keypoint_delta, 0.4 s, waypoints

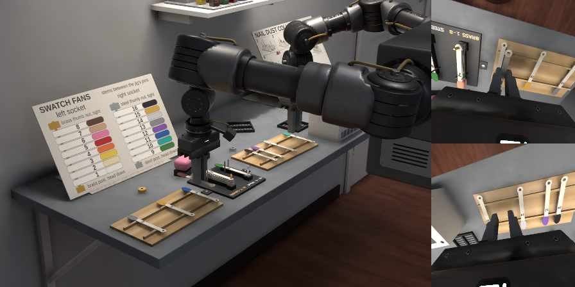R 242 674 1806, 0 100 0, -66 0 -75, 21. L -41 673 1439, 0 100 0, -63 0 -78, 9. Base. Camera 743, 0 37 93, 100 0 0

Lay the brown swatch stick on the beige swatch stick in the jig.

R531517536500501501500501501 L536500571505500507494500493 B500500500
